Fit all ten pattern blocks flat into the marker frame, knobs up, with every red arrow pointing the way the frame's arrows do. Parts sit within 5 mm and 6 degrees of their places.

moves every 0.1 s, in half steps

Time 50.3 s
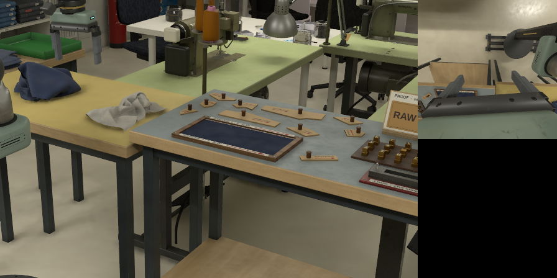C522 R421624678505600502409504541110e350555735

hold
B500497496
B500488486
B500476473
B501465460
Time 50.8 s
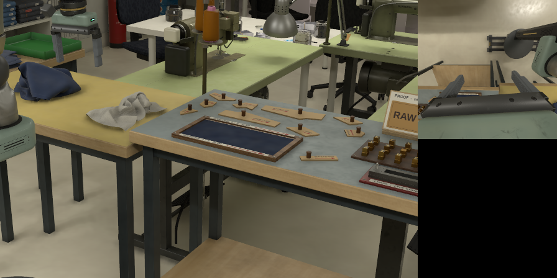C522 R424624669505600502411504546110e354555731

B502455448
B504447439
B508441433
B511438429
B514438428
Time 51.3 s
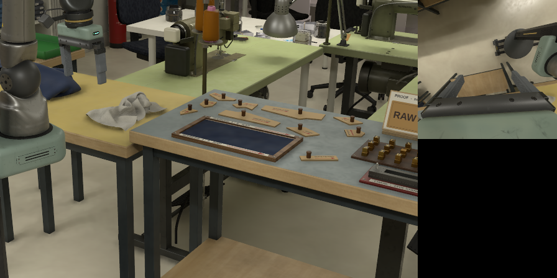C522 R432624638506600501424504564110e379555712

B517441430
B519447435
B519454443
B517463453
B515473464
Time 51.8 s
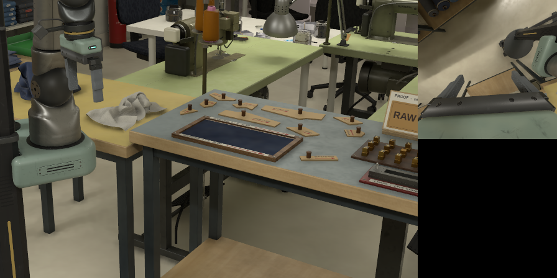C522 R438624606505600500442504581110e404555693

B510483476
B504492490
hold
hold
hold
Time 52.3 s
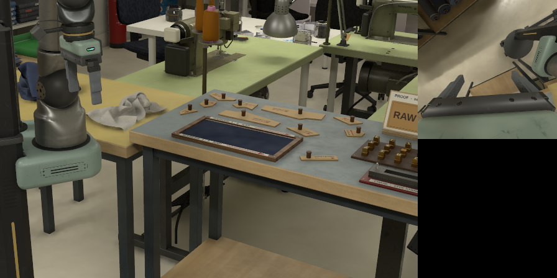C522 R438624603505600499444504583110e408555690

hold
hold
hold
R500508500e500508500
R500524500e500524500
R500540500e500538500
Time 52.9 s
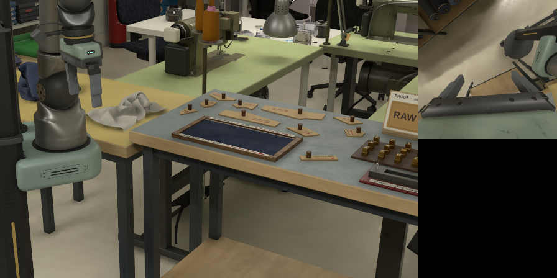C522 R438627603505600499444504583110e408557690

R500550500e500542500
R500550500e502542500
R500544500e500542500
R500540500e500542500
R500530500e498540500
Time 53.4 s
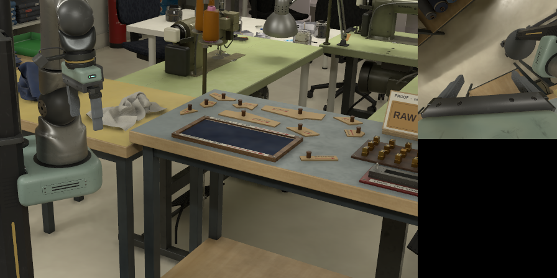C522 R438640603505600499444504583110e408569689

R500516500e499528502
hold
hold
hold
hold
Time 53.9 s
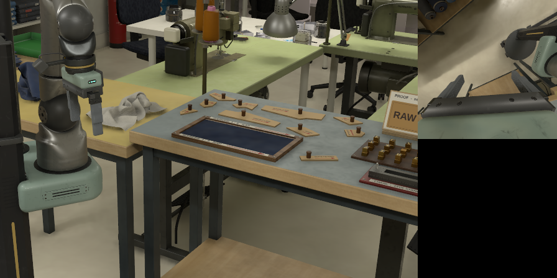C522 R438641603505600499444504583110e408573690

R504500499
R510500498
R523500494501500498500
R537502491505502495500
R557502489506502492500
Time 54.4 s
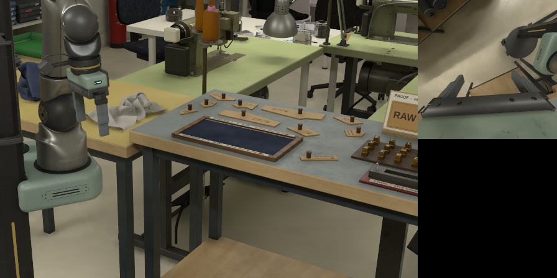C522 R443641602507600501445503583110e410573687

R575504486506502490494
R589504487508502490500
R600506489507502488495
R606510496507502488500
R607510501509502488493
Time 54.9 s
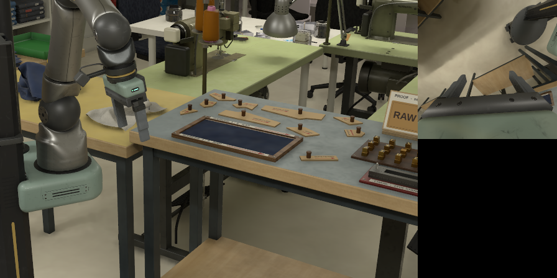C522 R465643599516598507447503585099e422577677

R611510507509502486500
R611512511509504486493
R611514519507504486500
R612516523507502488492
R614516531507502488500e537522481
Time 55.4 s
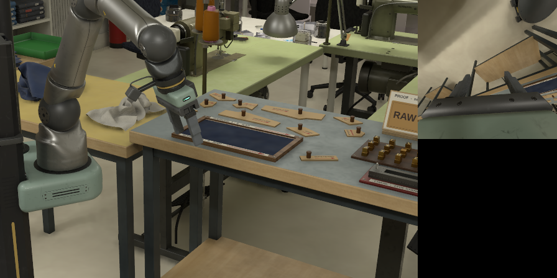C522 R499646602529595515449502586077e434583670

R613516535509502486491
R613516543509502486500
R614518549507502486492
R614520555507502486500
R611520560507504486493
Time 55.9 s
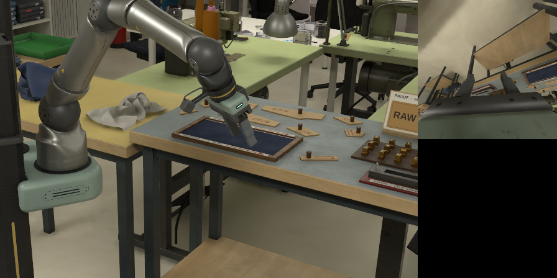C522 R530651614541589521451502587060e445589668

R611522568507504486500
R608522575507502486493
R606524582509502486500
R605526586509502486495
R602524593507502486500
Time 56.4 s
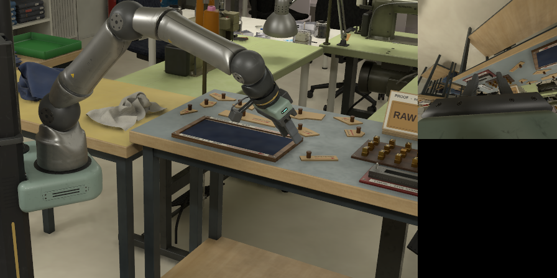C522 R561658635552581527454501589041e457596671

R598524600507504486497
R595528607507504486500
R592528612507502486500
R587530617507502486500
R582530622507502486500
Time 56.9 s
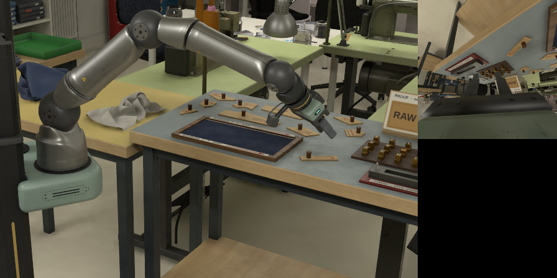C522 R587665665562572530456501590038e469603680

R578530630507502486500
R573530635507502486497
R566532641507504486500
R563534643507504486500
R558534649507502486500
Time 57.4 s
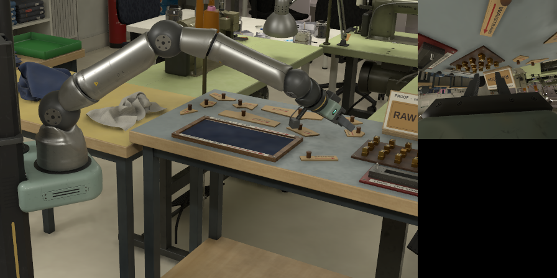C522 R607674702572562533458500591035e479612693

R550534651507502486500
R540530643505502486500
R530528627504502489500
R521522598504502491500
R515516571503500493500
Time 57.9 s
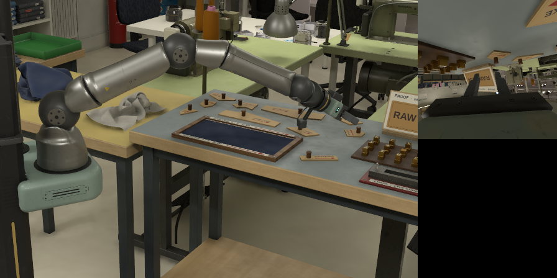C522 R618683738578552534460500592035e487624708

R507508539501500496500
R503504520
hold
hold
hold
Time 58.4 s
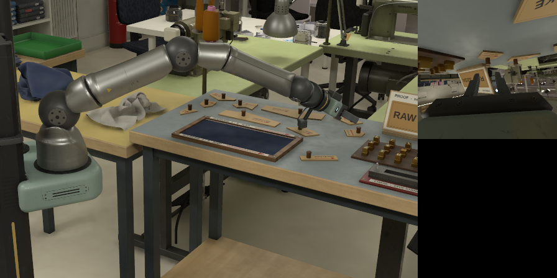C522 R619684743579550535460500592035e487626711

R503504503500500500495
R506508507
R509512510
R511514510
R514520509
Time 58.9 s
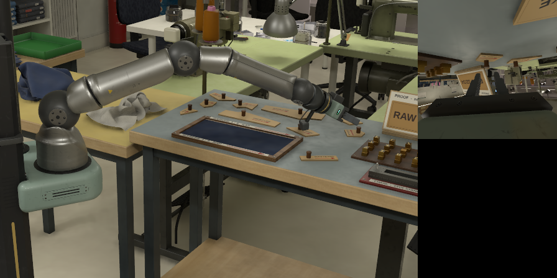C522 R621687745579550535460500592030e489630713

R516522508
R517526510
R519526510
R518522506501500498500
R512516505501500498494
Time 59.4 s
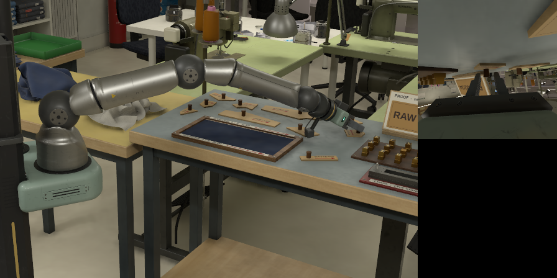C522 R626693748579550535460500592028e492641716

R507510503500500500500
R503506503
hold
hold
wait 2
R502500500500500500476
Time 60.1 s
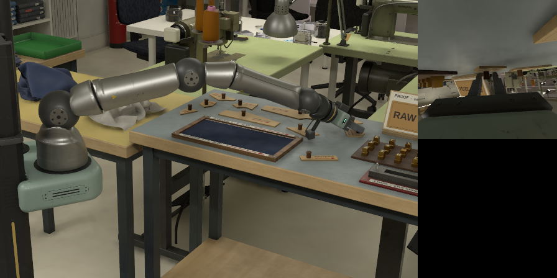C522 R627694748579550535460500592024e493643716

hold
R500500500
hold
R500496500
R498480499
R495460495
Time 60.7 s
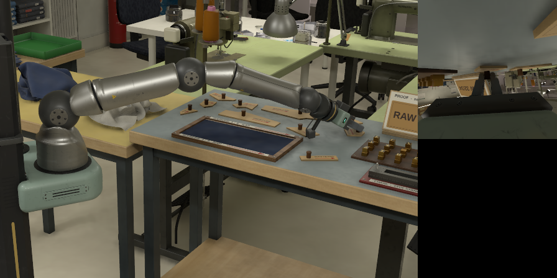C522 R627692748579550535460500592013e493642716

R479450480
R460452462
R436466437
R416486421
R407500421
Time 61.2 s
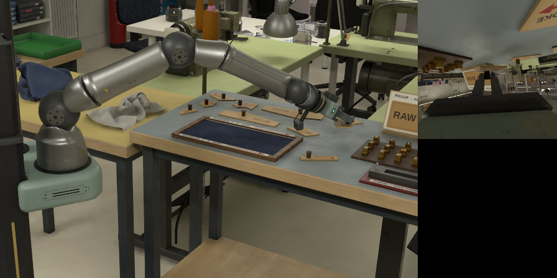C522 R613683735580550534460500592013e484619699

R411508427
R417518429
R422524430e456526350
R438530445e464532389
R464534468e483538430
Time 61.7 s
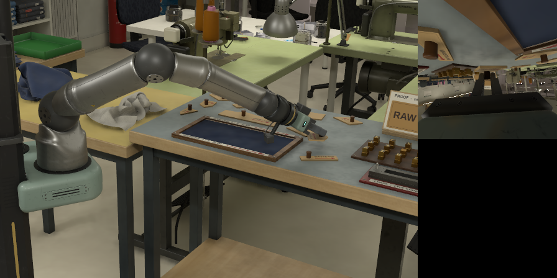C522 R591687717579550535460500592013e472620658

R486534485e497536460
R497526495e504528481
R500518498e504518491
R501514498
R501510498
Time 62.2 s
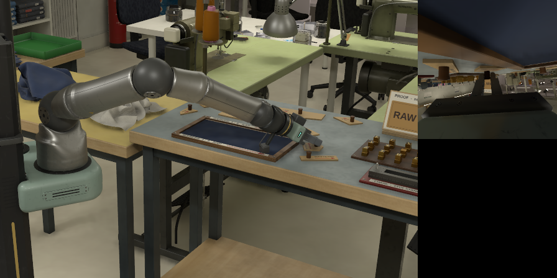C522 R589693716579550535460500591013e472627652

hold
R500502500500500500511
hold
hold
hold
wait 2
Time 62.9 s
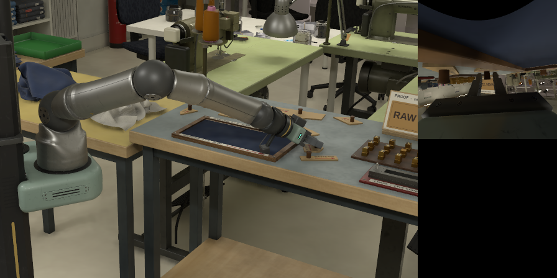C522 R589694715579550535460500591024e472628652

R500480500
R500464500499496502500
R499462502497484505500
R500462502496470509500e494408604
R502462501491454512500e507436607
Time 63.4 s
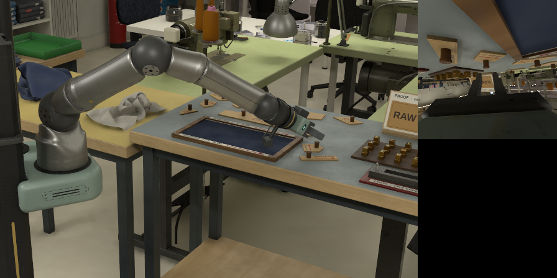C522 R589687716573553543449500586024e471613665

R499474502483436516500e529492578
R492498500478426520506
R480506501474422519500
R464506502471418515500
R445504503468412512500
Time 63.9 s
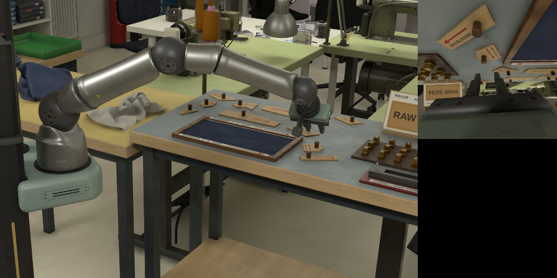C522 R585683716524574563406502534030e483622680

R431504504466408506500
R420504502467408500500
R423502498468408493500
R443500493468408487500
R467504491471408482500
